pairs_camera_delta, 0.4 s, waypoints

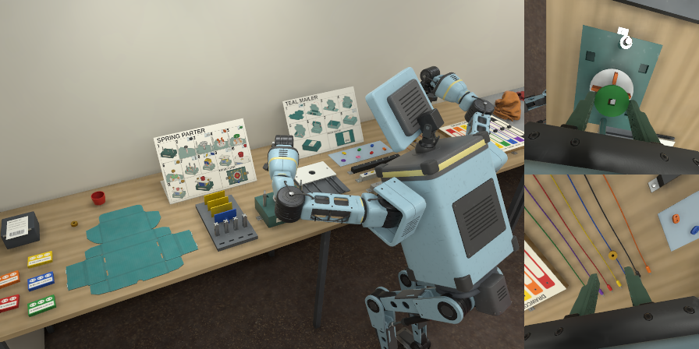R 818 -316 2182, 2 81 58, -99 9 -11, 40. L 86 52 1764, 1 82 57, -41 -52 75, 50. Base. Camera 2002, -1 -81 -58

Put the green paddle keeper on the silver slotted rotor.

R: position x=+0 y=-1 z=+0 | L: position x=+1 y=+4 z=+2 rotation rx=+0.0 ry=-0.1 rz=+0.0 grip=-14
